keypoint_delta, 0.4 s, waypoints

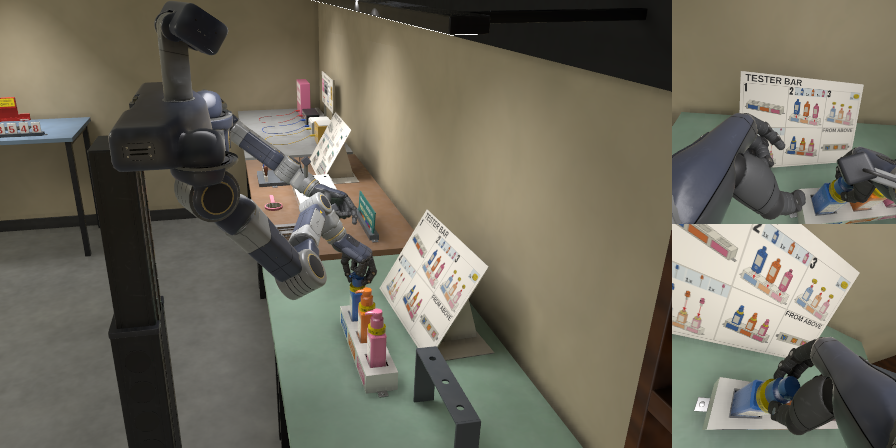R 56 778 1501, 0 100 1, 98 0 -19, 23, tips 15 27 124, 24 65 125, 6 65 125, -10 43 56, -22 41 51. L 14 669 1650, 26 67 -70, -94 0 -35, 37, tips 15 -11 124, 15 -83 125, 6 -43 74, -10 -41 66, -22 -39 59. Base. Camera 1797, 0 38 93, 100 1 0

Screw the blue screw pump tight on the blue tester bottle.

R501500502524500511475500484t504526491i497488496m500486494r500500500l500501500 L500500500t500500500i500499500m500500499r500500500l500500500 B500500500
